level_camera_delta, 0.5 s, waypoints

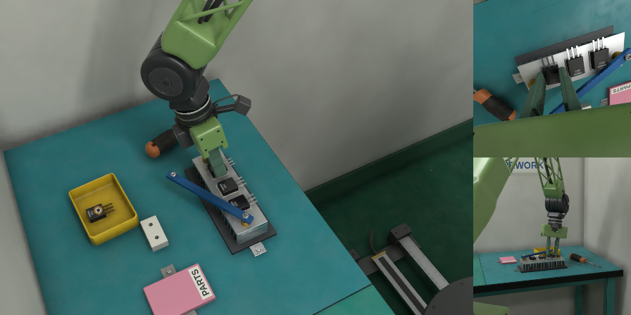R -41 719 581, 23 97 -8, 42 -17 -89, 25. Base. Camera 769, -1 76 65, 100 1 0

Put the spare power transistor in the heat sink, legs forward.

R496503501504499513491 B500500500
